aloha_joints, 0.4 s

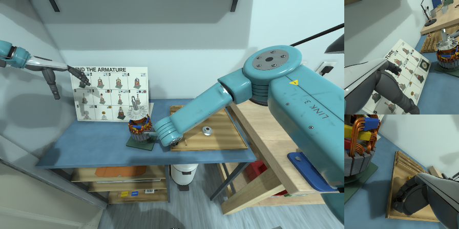R joints 114 13 -125 112 64 -82 140, 486 -99 844, 0 0 -100, 82 -58 -1, 17, tips 15 30 124, 21 62 125, 4 62 125. L joints 104 34 -63 39 101 -84 -39, 667 290 1067, -5 -14 -99, -68 73 -7, 96, tips 15 12 123, 21 -106 124, 4 -106 125. Torso joints 242. Base. Head -12 42. Camera 177 -17 1303, 73 -15 -67, -21 -98 0
[1.809, 0.586, -1.098, 0.675, 1.766, -1.458, -0.674, 1.00, 0.015, 0.012, 0.123, 0.021, -0.106, 0.124, 0.004, -0.106, 0.125, 1.993, 0.225, -2.176, 1.947, 1.116, -1.436, 2.438, 0.18, 0.015, 0.030, 0.124, 0.021, 0.062, 0.125, 0.004, 0.062, 0.125, 0.242, 0.000, 0.000, 0.000, -0.209, 0.734]

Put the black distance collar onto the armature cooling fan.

[1.807, 0.586, -1.098, 0.674, 1.766, -1.456, -0.676, 1.00, 0.015, 0.012, 0.123, 0.021, -0.106, 0.124, 0.004, -0.106, 0.125, 2.065, 0.244, -2.134, 1.975, 1.189, -1.466, 2.395, 0.02, 0.017, 0.049, 0.117, 0.020, 0.050, 0.121, 0.004, 0.054, 0.122, 0.243, 0.000, 0.000, 0.000, -0.209, 0.734]
